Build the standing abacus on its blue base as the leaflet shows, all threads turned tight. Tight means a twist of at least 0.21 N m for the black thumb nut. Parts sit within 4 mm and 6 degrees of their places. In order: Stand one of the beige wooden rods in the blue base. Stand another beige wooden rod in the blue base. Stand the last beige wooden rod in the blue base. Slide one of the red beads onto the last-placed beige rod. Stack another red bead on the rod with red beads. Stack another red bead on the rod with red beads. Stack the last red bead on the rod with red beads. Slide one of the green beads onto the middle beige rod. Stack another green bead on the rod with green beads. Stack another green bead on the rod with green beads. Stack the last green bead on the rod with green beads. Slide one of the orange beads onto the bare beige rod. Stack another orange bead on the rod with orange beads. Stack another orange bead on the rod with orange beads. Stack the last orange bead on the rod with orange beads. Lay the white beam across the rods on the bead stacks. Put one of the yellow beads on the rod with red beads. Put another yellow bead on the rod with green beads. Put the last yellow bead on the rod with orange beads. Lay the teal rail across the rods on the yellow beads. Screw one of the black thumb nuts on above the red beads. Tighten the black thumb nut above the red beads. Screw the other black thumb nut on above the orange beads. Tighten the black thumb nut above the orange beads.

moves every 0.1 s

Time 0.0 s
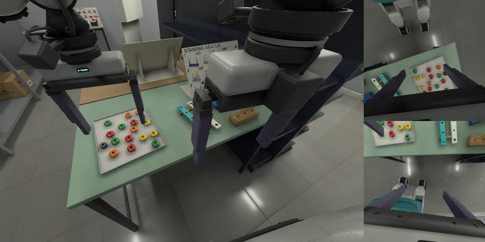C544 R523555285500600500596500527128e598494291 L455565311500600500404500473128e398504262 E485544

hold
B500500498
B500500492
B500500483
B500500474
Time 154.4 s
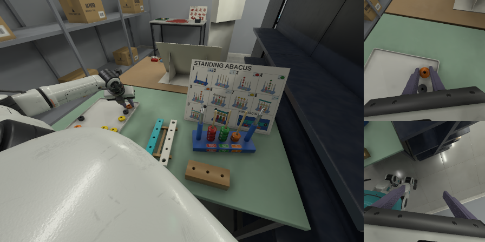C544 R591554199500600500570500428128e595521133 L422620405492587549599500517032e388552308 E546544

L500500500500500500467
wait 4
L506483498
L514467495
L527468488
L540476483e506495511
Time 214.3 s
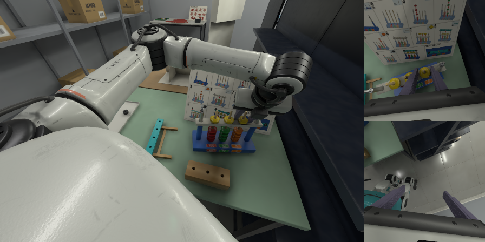C544 R591554199500600500570500428128e595522133 L556587342512587548597500476040e480526340 E546544

L500481500
L498462501500500500504
L491456505
L480462511498499500500
L468476518495499501500e465490507
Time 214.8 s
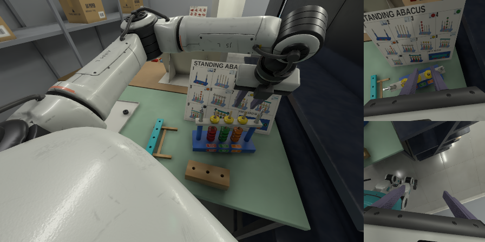C544 R591555199500600500570500428128e595522133 L554572343512587548597500476040e475519341 E546544

L458490522492499502500e456498509
L454499523492498502500e452506509
L453504521492498501500e452509506
L452510516492498502500
L451514511492498502500
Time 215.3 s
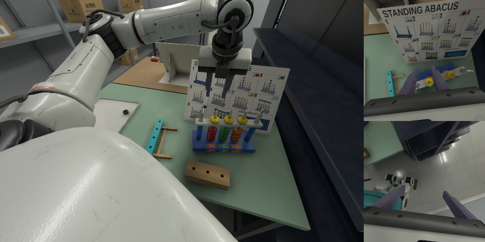C544 R591555199500600500570500428128e595522132 L530568355509593535598498479044e449522344 E546544

L451519504492498502500
L452524499492498502500
L455527494492498502500
L457529490492498503500
L458530488493498503500
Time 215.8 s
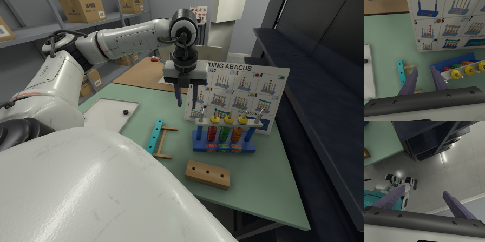C544 R591555199500600500570500428128e595522132 L504581354506598521598498482044e424531340 E546544

L458530487493499502500
L457530487493499502500
L458530487492498502500
L458530487492498502500
L460529487493499502500
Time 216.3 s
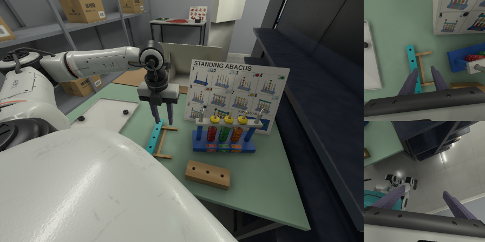C544 R591555199500600500570500428128e595522132 L478599347502600506599499485044e403537328 E546544

L467524490495499502500
L476517493496499501500
L488509496
L497502499
hold
hold
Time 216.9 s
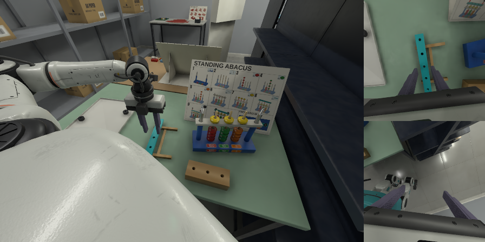C544 R591555199500600500570500428128e595522132 L468607343500600500599500486044e396538320 E546544

L500515500
L499529500
L499530500
L500522500500500500500
L500512500
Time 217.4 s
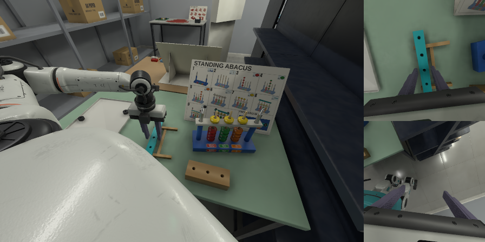C544 R591555199500600500570500428128e595522132 L467619343500600500599500487044e397538321 E546544

hold
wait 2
L500500500500500500460
L500500500500500500460
L500500500500500500460
hold
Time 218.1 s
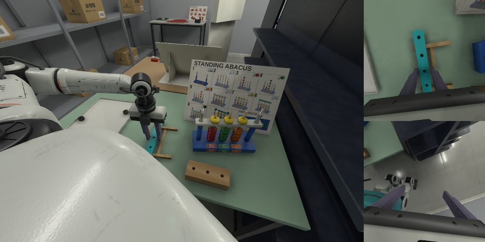C544 R591555199500600500570500428128e595522132 L467620343500600500599500487032e397538321 E546544

L500500500500500500460
hold
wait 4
L502481500
L505463501
L511461502500504500500
